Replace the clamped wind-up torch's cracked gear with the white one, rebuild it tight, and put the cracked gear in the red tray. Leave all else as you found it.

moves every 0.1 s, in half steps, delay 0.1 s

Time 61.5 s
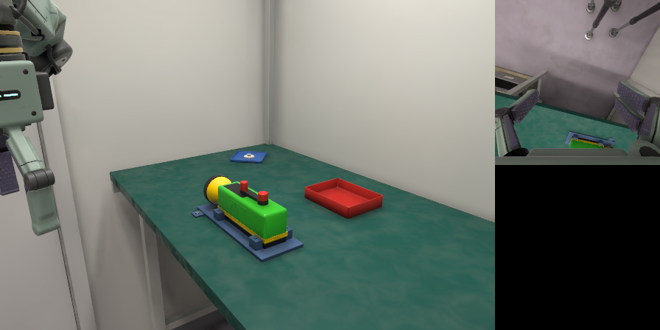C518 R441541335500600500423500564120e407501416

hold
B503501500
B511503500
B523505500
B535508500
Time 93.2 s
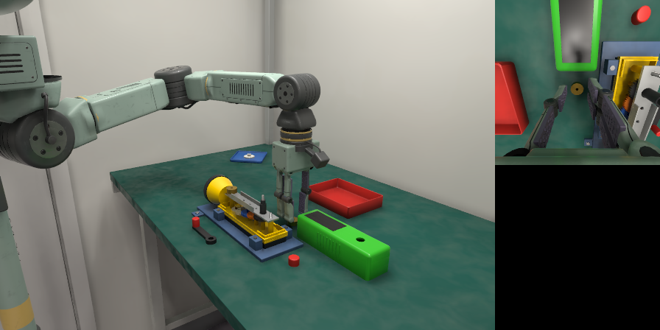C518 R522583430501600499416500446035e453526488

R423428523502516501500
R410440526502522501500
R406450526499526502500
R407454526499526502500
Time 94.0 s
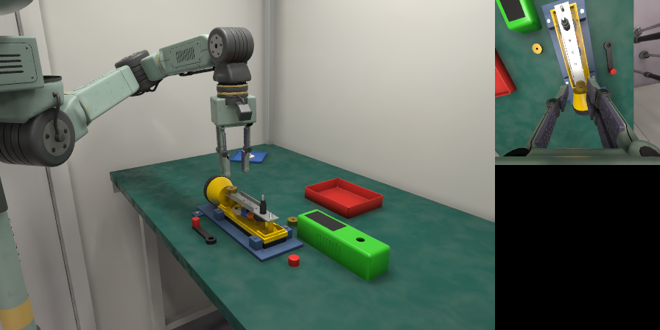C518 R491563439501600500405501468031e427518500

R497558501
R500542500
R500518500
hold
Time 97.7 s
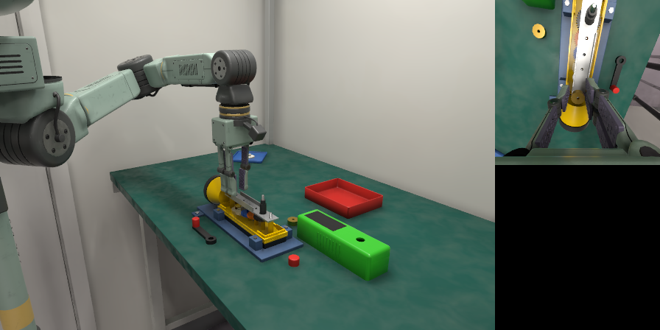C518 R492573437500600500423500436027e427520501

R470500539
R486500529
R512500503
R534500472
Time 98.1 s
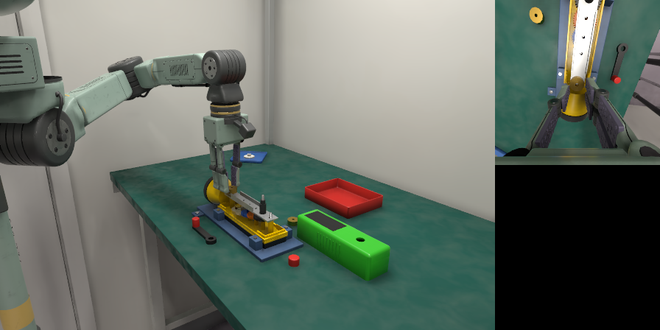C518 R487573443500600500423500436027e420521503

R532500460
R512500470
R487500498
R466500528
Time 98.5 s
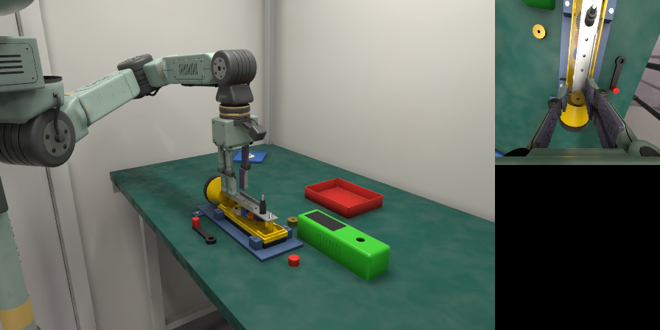C518 R492573437500600500423500436027e428520500

R470500539
R486500529
R514500502
R535502473
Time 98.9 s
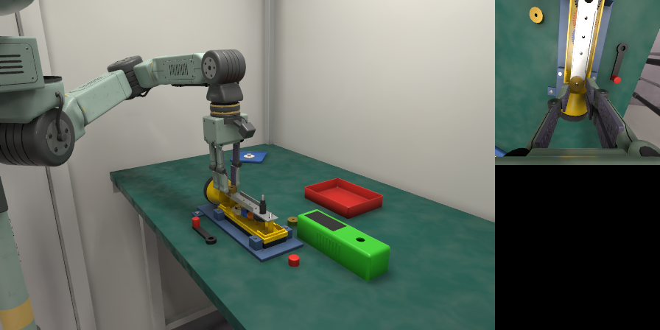C518 R487573443501600500423500436027e420521503

R532500460
R513500468
R488500497
R466500528
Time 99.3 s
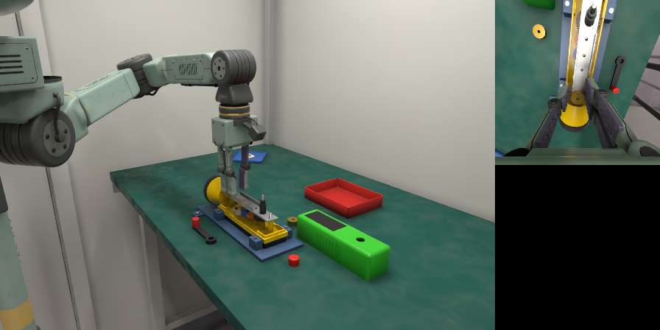C518 R492573437500600500423500436027e427519500

R469500541
R486500529
R508500506
R520500481
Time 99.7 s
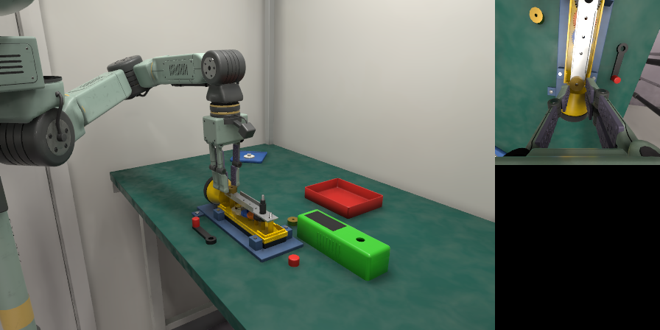C518 R487573443501600500423500436027e420521503

R517500473
R510500483
hold
R500500500
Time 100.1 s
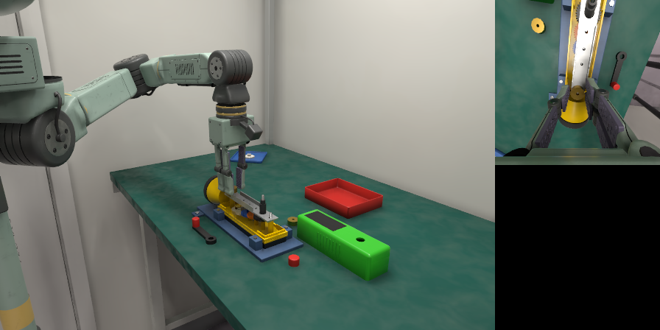C518 R490573439500600500423500436027e425520501

hold
R504500497
R515500492
R513500486
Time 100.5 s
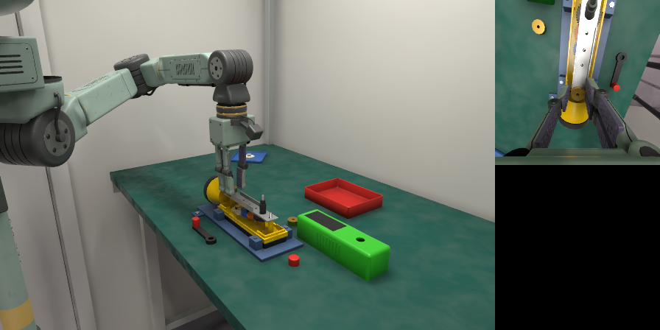C518 R491573439500600500423500436027e425520501

R502500487
R483500503
R466500528
R470500539
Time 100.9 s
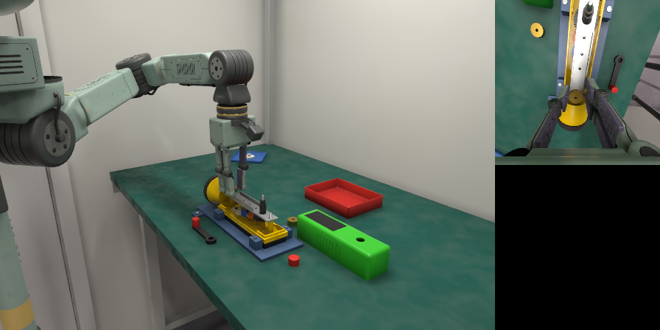C518 R490573438501600500423500436028e426519500

R486500529
R513500504
R535502474
R532500462e552500485
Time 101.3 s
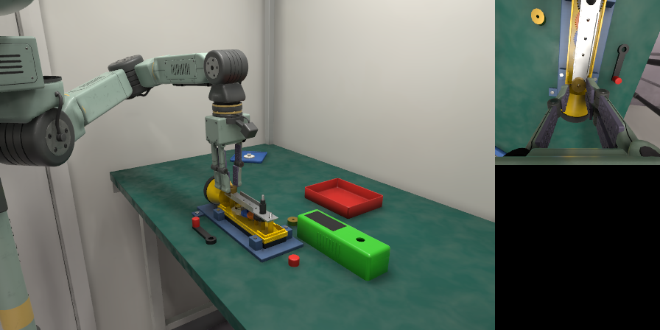C518 R489573442500600500423500436028e421520503

R513500468e531500491
R488500497
R466500528
R469500541
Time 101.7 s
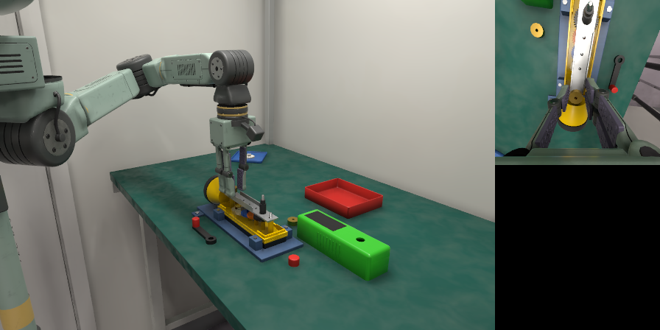C518 R489573439501600500423501436028e424520502

R486500529
R513500502
R534500472
R532500460
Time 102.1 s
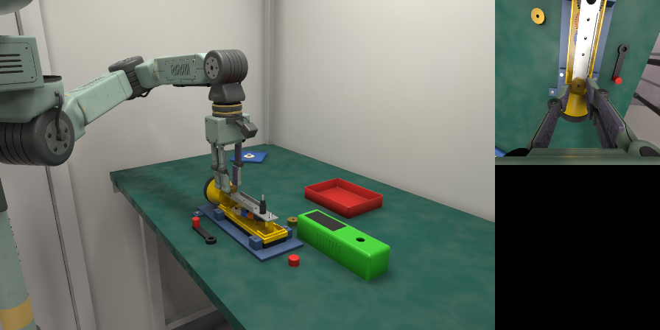C518 R489573442500600500423500436028e421521503

R513500468
R487500498
R466500528
R470500539
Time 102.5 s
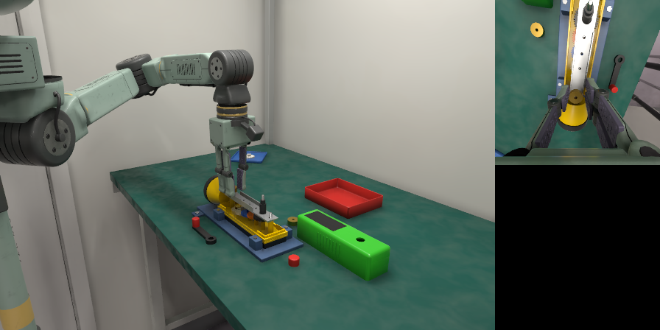C518 R490573438500600500423500436028e427520501

R486500529
R513500502
R535500473
R532500462
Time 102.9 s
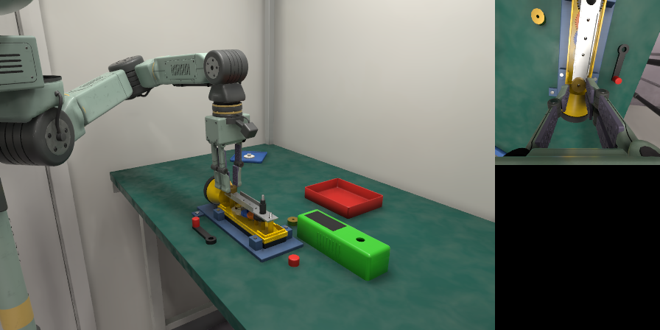C518 R490573440500600500423500436027e424520502

R512500470
R488500497
R467500526
R470500539
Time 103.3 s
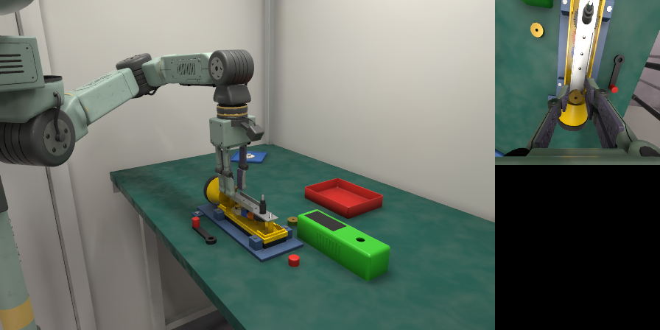C518 R490573438500600500423500436028e427519501

R485500531
R508500506
R520502481
R517502473
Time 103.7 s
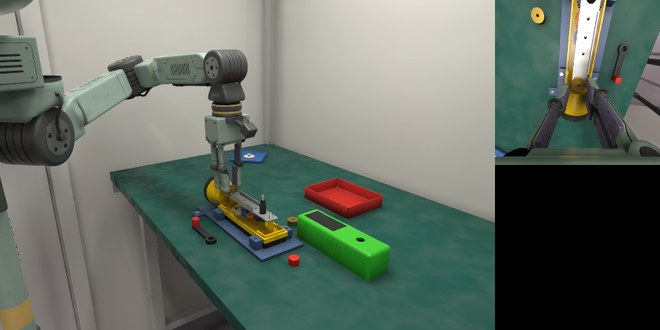C518 R488573442500600500423500436027e421520503

R510502485500498500500
R503500495501494498486
R501500498501492498500
R500500500500492500500
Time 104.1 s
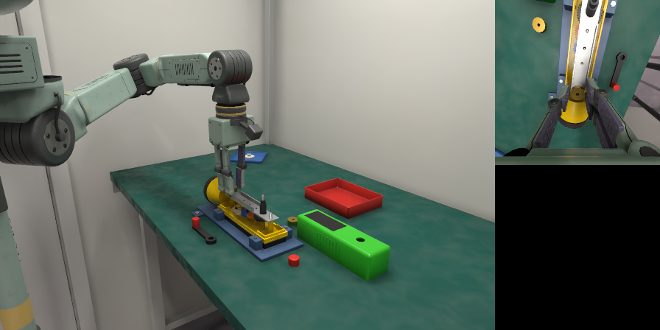C518 R490573439500600500425501434025e425519501

R500496500498494499500
R500496500498496499500
R500496500500498500500
hold
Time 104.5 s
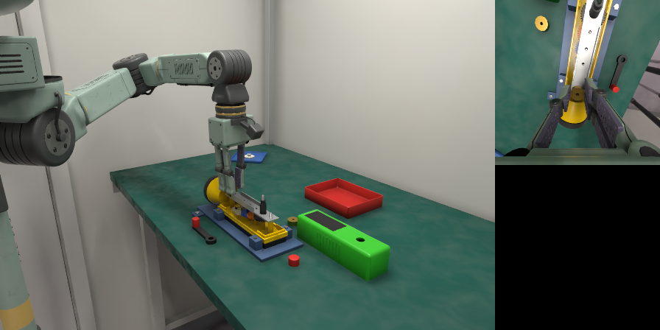C518 R490573439501600499427500431023e424519501

hold
R500498500500500500510
R503500499500502500503
R510500494500508500500
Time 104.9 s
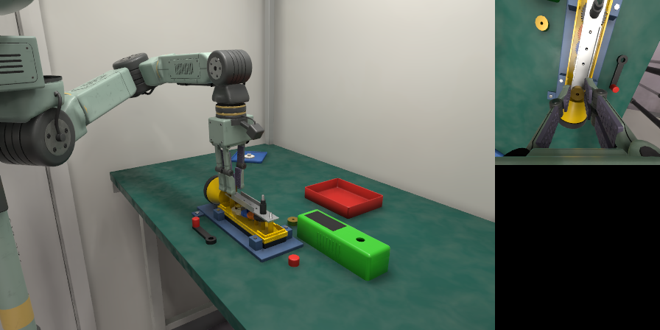C518 R490573439501600500427500431025e424519501

R514500489500514500500
R509500486
R493500492e502508501
R473500514
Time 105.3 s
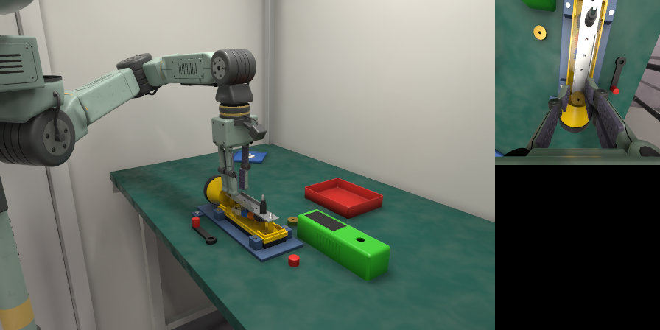C518 R492573437500600500423500436026e427519500

R464500538
R476502537
R498502517
R527502486
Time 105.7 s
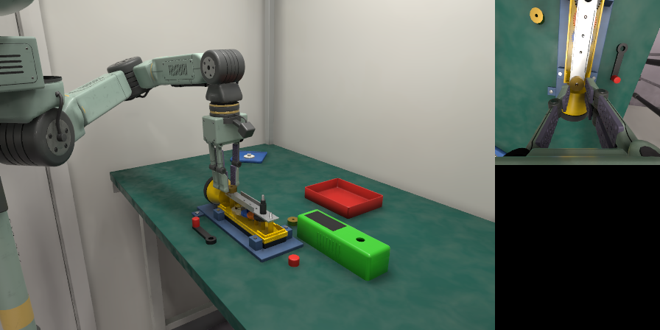C518 R487573443501600500423501436026e420521503

R537500465
R524500465
R500500482
R475500515
